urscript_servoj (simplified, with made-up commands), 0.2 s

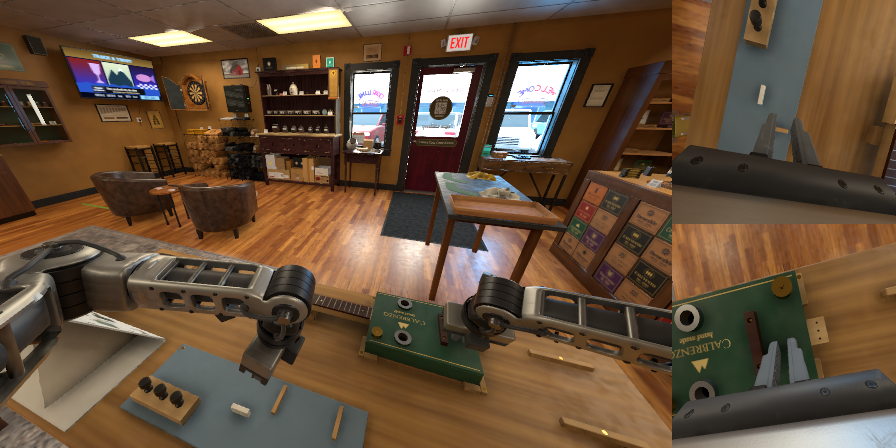R joints 81 44 -100 101 -124 67 74, 519 -200 62, 41 -6 -91, -13 -99 0, 12. L joints 81 40 -94 121 -107 105 164, 356 191 100, 4 35 -94, 99 -12 0, 21. Torso joints 471. Base. Camera 129 17 516, 88 16 -44, 18 -98 0
right: servoj([1.4206, 0.7735, -1.7518, 1.7692, -2.1652, 1.1696, 1.2985])
right: rq_move(228)
left: servoj([1.4083, 0.7031, -1.6446, 2.1129, -1.8641, 1.8264, 2.8649])
left: rq_move(207)
set_torso([0.471])
set_base([0.000, 0.000, 0.0000])

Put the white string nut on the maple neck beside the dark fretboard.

right: servoj([1.4142, 0.7691, -1.7548, 1.7590, -2.1656, 1.1626, 1.2966])
left: servoj([1.3618, 0.7913, -1.6773, 2.2402, -1.9120, 1.8160, 2.9181])
set_base([0.000, 0.000, -0.0001])
